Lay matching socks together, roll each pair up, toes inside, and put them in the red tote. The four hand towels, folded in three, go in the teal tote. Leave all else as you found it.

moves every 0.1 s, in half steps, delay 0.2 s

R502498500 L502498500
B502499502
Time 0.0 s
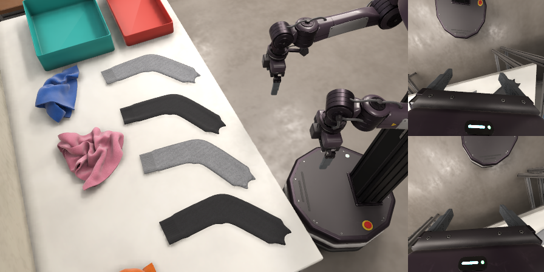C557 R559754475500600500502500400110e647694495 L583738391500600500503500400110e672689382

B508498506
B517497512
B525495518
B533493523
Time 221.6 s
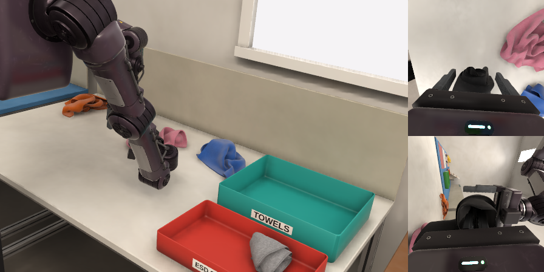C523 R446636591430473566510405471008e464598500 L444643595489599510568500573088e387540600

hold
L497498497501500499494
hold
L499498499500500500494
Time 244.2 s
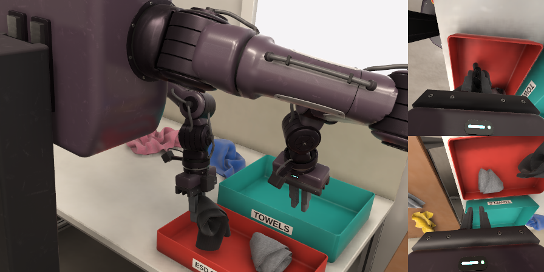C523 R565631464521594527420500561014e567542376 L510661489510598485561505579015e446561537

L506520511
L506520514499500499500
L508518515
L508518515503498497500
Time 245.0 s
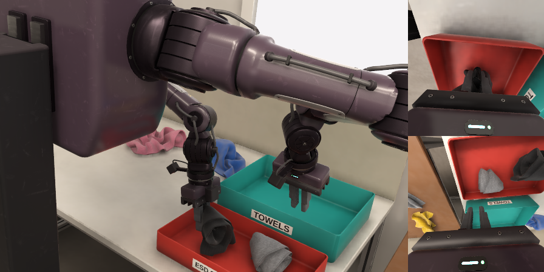C523 R565631464520594528420500561014e567542376 L514672495513598488561502579015e448565533

L515514522508498494500e510500492
L515512522507498493500e508502494
L511510518507498493500
L508504512
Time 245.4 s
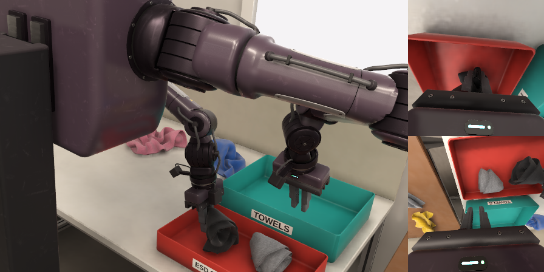C523 R565631464520594528420500561014e567542376 L518675499516598493560495580015e449566532

L502502507503500497500
hold
hold
hold
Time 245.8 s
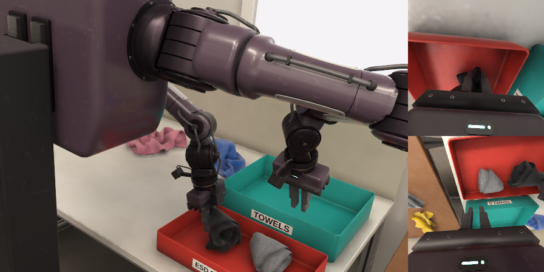C523 R565631464520594528420500561014e567542376 L519676502519598496559492580015e450566532

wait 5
L500498503504498498500
L503500506507498495500
L506502508510498492500
L509504514514496491500
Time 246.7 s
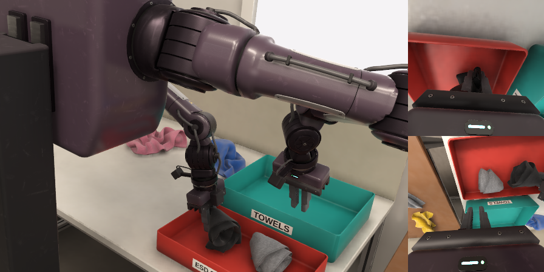C523 R565631464520594528420500561014e567542376 L520676502520598498559490580015e450566532

L511504515515496489500
L508504515515496489500
L508502515515498489500
L509502514515498489500
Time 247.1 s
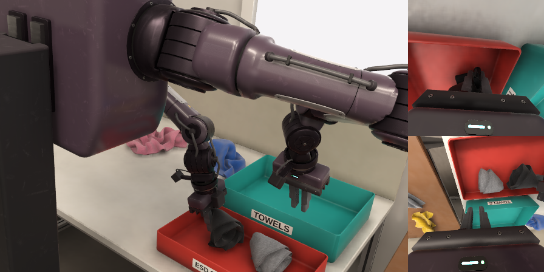C523 R565631464520594528420500561014e567542376 L522677505526596508556478580015e450567531

L509502514515496489500
L509502514515496489500
L508500512511498491500
L503500508508498494500
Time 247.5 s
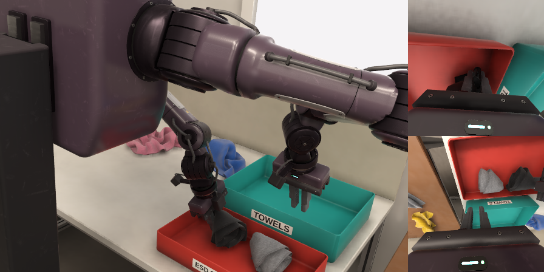C523 R565631464520594528420500561014e567542376 L525678509534592520552464578015e451568530

L500500506
hold
L497498500501500499500
hold
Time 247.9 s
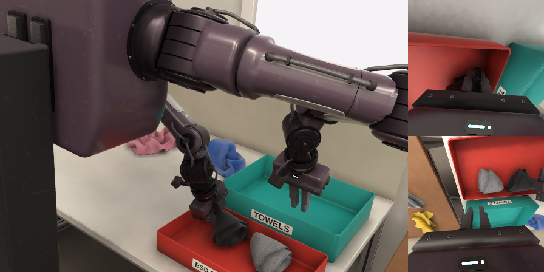C523 R565631464520594528420500561014e567542376 L526679510535590524550460577015e451569529

hold
hold
hold
L497498500500500500529
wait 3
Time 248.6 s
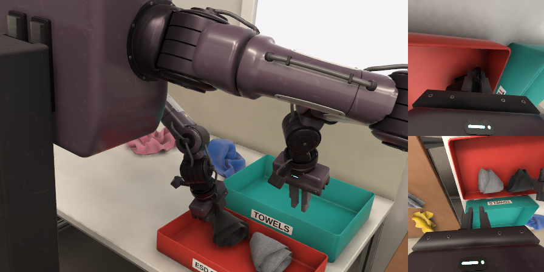C523 R565631464520594528420500561014e567542376 L526679510536590524550460577015e451569530

hold
hold
hold
hold
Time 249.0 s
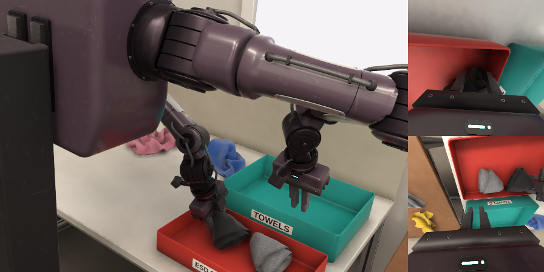C523 R565631464520594528420500561014e567542376 L526679510536590524550460577044e451569530

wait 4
L492498503
L488498508500500503500
L481494512
L478490512499502504500
L478488512500502506500e499484510
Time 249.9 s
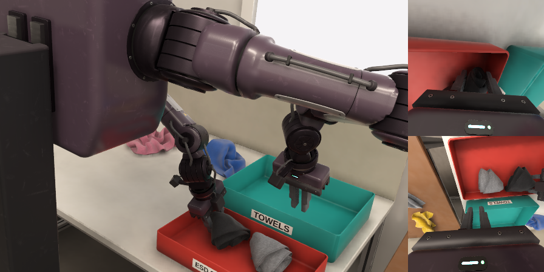C523 R565631464520594528420500561014e567542376 L524678511534591524551460576044e450568530

L479484511500500506500
L480478504496500507500
L480470501493502510500
L480456498491502513500
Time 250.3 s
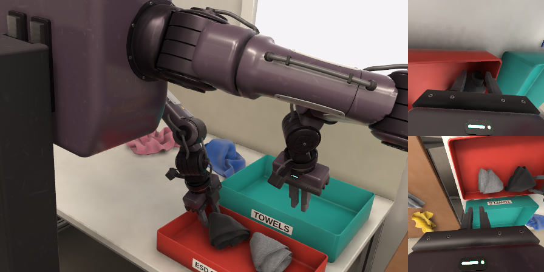C523 R565631464520594528420500561014e567542376 L520676514531592523553463576044e449565533

L480440495489500512500
L477426490489500512500
L478416486488502513500e497454519
R497498497 L482426490491502510500
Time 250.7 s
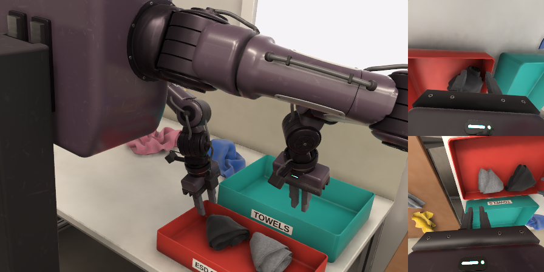C523 R565631464520594528420500561014e567542376 L516665513523596516556473578044e446560537

L487444491493500507500
L493470493
hold
hold
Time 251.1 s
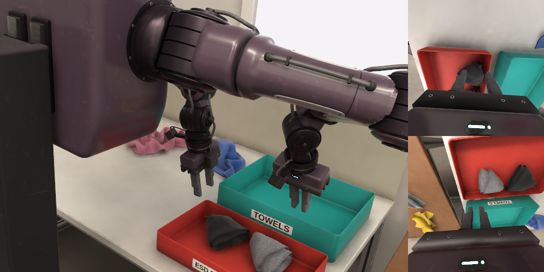C523 R565631464520594528420500561014e567542375 L513650511517598510558482579044e444551541

hold
R497498500 L496498499
hold
B502502500
B509510500
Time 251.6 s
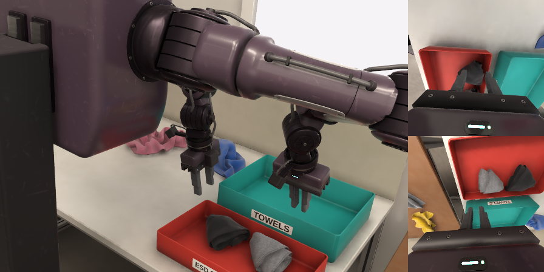C523 R565631464520594528420500561014e567542376 L513650511516598510559483579044e444551541

B519520500
B528529500
B534536500
B539542500
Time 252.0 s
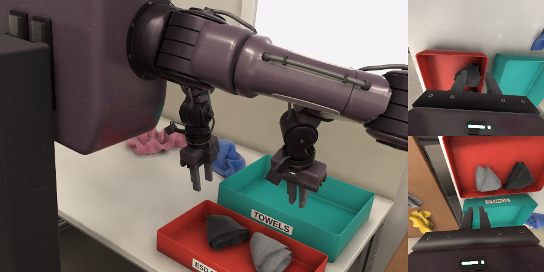C523 R564631470520594528420499561014e566542382 L512650517516598510559482579044e443551547

B541544500
B540543500
B536539500
B530533500
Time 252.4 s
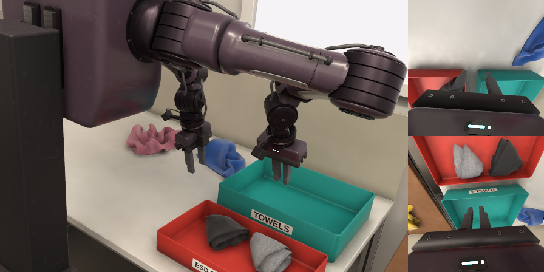C523 R560631498521594527420500560014e562542406 L507650544516598509558483579044e439551571

B523525500
B515515500
L500498494
hold
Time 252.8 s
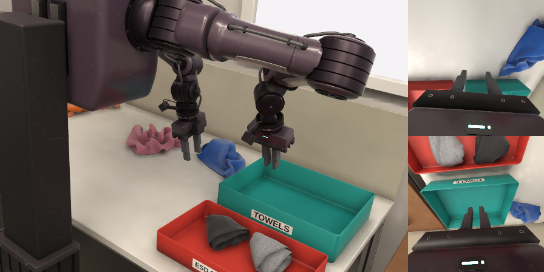C523 R556631516521594527420500561014e558542425 L504650562517598509558483579044e436551590

hold
hold
hold
hold
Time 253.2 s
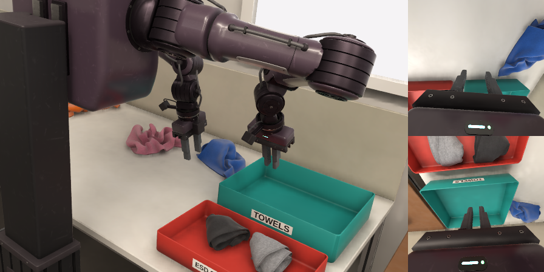C523 R557631514521594528420499561014e558542426 L504650561516598510559482579044e436551592

hold
hold
hold
hold
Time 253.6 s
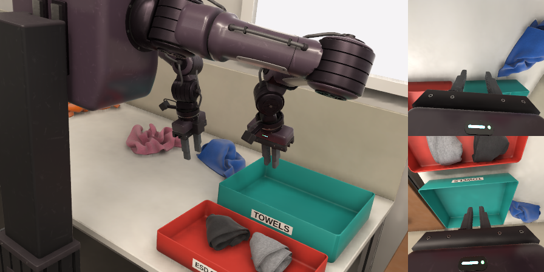C523 R557631516521594527420500560014e559542427 L504650563516598509558483579044e436551592

L497500500
R496508502e503512506 L496510502e500510500
R497522503e503528506 L496524502e501526499
R499538501e502540504 L497538500e501540499
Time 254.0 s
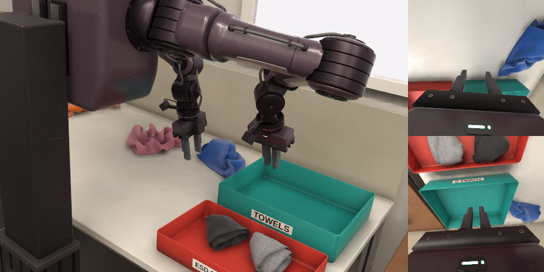C523 R557631515521594528420500561014e558542427 L504651562516598510559482579044e436552592

R497548500e502544504 L497546500e503546497
R497546497e502544504 L499546499e503544497
R497542497e502542504 L497542500e501542499
R496540499e502542504 L496540499e501542499
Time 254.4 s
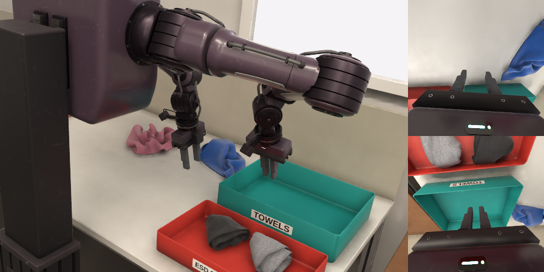C523 R557641516520594527420500561014e559549427 L504660562516598510559483579044e436559592

R497536500e502542504 L496538499e501540499
R497536500e502540504 L497538500e501540499
R497536500e502540504 L497536500e501538499
R497532500e500538503 L497532500e503536500
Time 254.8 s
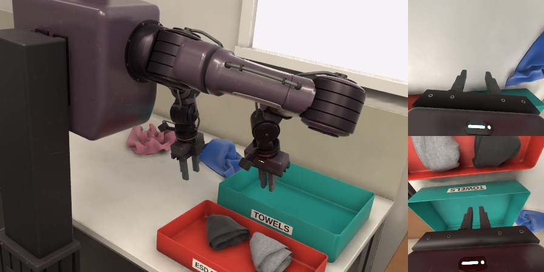C523 R557650516520594528420500561014e559558427 L504669562516598510559482579044e436568592

R497522497e500536500 L497522500e501530501
L497508500
R497500500
hold
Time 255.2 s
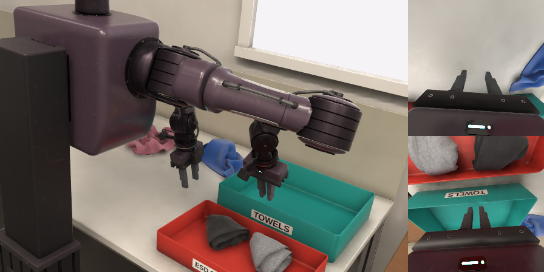C523 R557656515520594527420500561014e558567427 L504675562516598510559482579044e436577592

hold
hold
R495492512500494500526 L497496503
R491486525497486500500 L496490510499502501500
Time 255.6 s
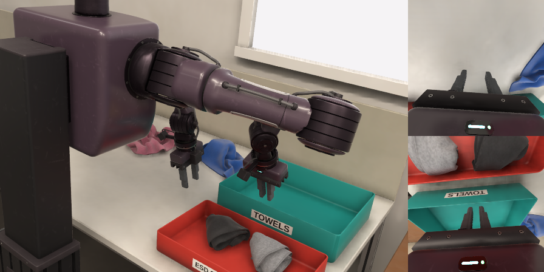C523 R557656516521594528420500561014e558567427 L504675562516598510559482579044e436576592

R488480537494478500500 L495484520500502503500
R486476549493472502500 L494480527500502503500
R486476552493468502500 L494478530499504504500
R487480550494468500500 L496480531499504504500
